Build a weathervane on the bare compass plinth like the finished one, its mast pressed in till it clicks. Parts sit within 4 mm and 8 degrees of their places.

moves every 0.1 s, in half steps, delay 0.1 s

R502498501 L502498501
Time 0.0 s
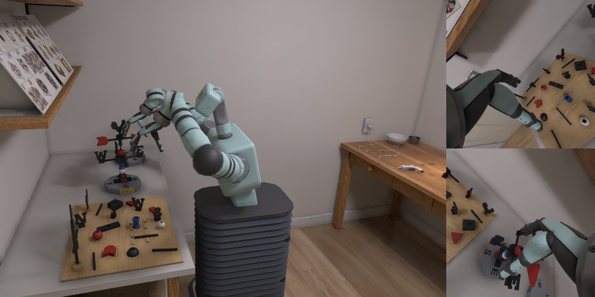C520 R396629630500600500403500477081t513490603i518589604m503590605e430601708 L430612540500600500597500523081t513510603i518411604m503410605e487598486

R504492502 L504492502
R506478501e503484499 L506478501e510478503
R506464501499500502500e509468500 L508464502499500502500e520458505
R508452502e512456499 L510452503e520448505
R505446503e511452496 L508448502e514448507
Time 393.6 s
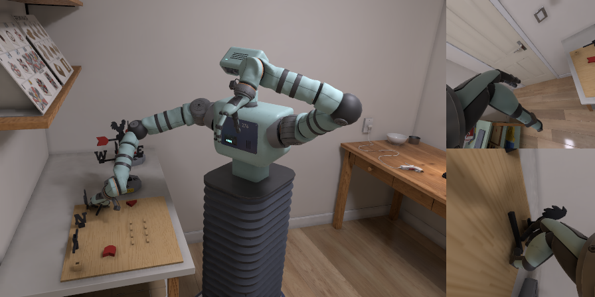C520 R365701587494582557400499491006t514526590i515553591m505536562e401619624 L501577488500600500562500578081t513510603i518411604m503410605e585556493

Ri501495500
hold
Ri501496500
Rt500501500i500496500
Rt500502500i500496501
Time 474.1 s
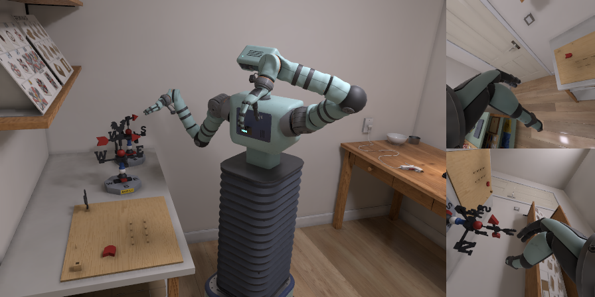C520 R399617682420551469520473406044t513511604i518567605m504568605e469656713 L519577526500600500562500578081t513510603i518411604m503410605e603557530

R498512468515484492500
R500506482509490496500
hold
hold
R504496502
hold
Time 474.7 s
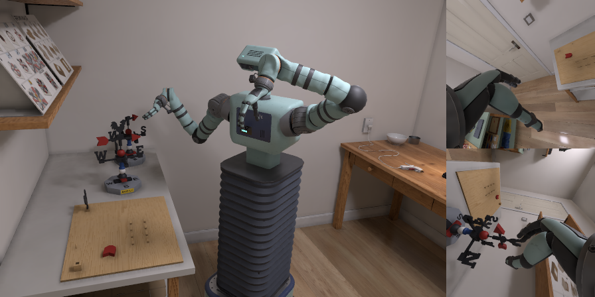C520 R398619678425557466526479406044t513511604i518567605m504568605e467654715 L519577526500600500562500578081t513510603i518411604m503410605e603557530

B504503500
B510508500
B517514500
B525520500
B532525500
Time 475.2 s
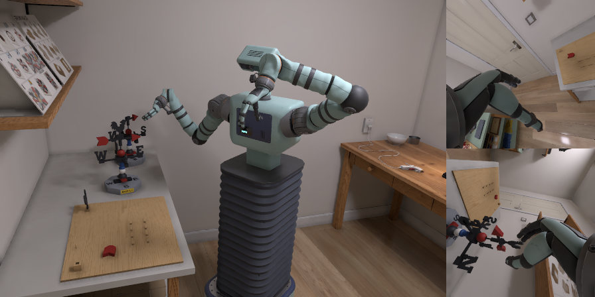C520 R399619672425556466526479406044t513511604i518567605m504568605e467654710 L519577520500600500562500578081t513510603i518411604m503410605e604557525

B537529500
B542533500
B546536499
B549539499
B552541500
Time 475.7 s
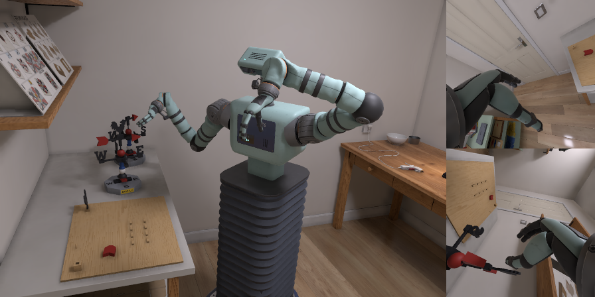C520 R398619643425556466526479406044t513511604i518567605m504568605e467654683 L518577490500600500563500578081t513510603i518411604m503410605e603557497

B553542500
B553542500
B553542500
B552541500
B548538500
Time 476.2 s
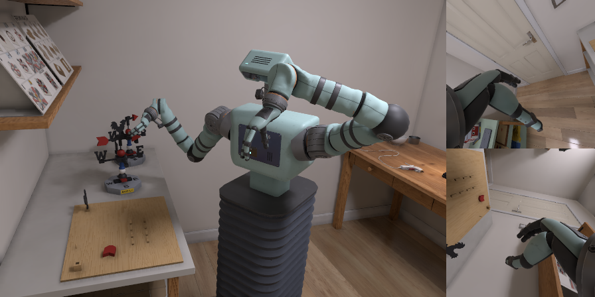C520 R398619604425556467526479406044t513511604i518567605m504568605e466654646 L518578452500600500562500578081t513510603i518411604m503410605e603557460

B544535500
B540531500
B534527500
B528522500
B522517499
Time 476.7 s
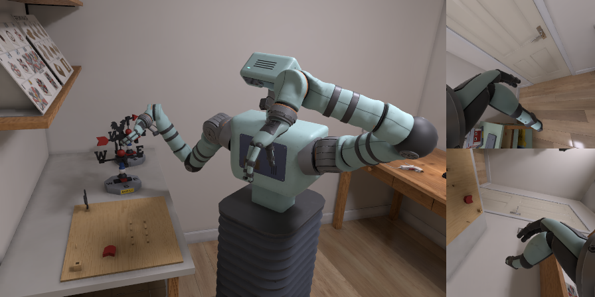C520 R398619574424556467526479406044t513511604i518567605m504568605e466654613 L518578422500600501563500578081t513510603i518411604m503410605e603556427

B515512500
B507506500
hold
hold
hold
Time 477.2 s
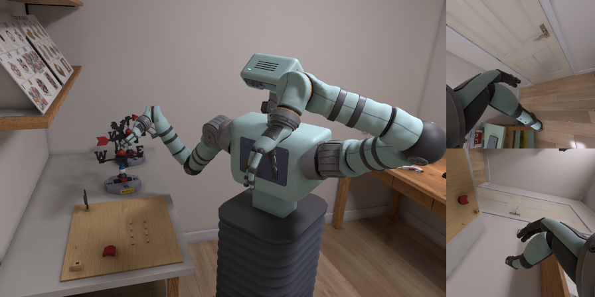C520 R398619570424556467526479406044t513511604i518567605m504568605e467654608 L518577418500600500563500578081t513510603i518411604m503410605e602556422

hold
hold
hold
hold
hold
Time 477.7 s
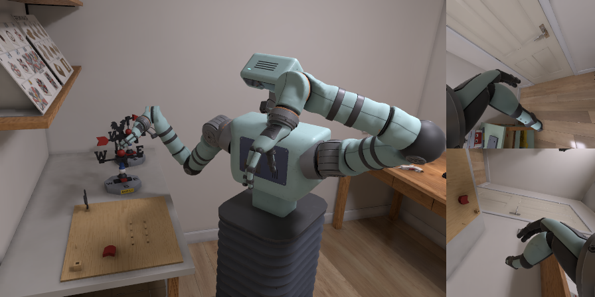C520 R397619570425557467526479406044t513511604i518567605m504568605e466654607 L517578417500600500563500578081t513510603i518411604m503410605e602557421

hold
R503498499500498500500i500501500
R501506485508492497500t500494500i500506500m500506500
R497514470517484493500
R497522458521478490500
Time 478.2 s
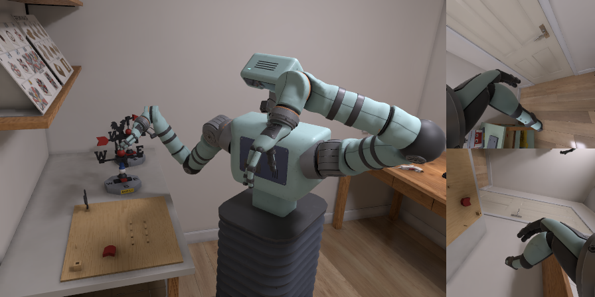C520 R397621566428561466532484406052t513507604i518572605m504572605e464652609 L518577418500600500563500578081t513510603i518411604m503410605e602557421

R498526454523476489500
R500526455523476489500
R500526455523476489500
R501528453522474491500e462472496
R501528453522474491500e460474491
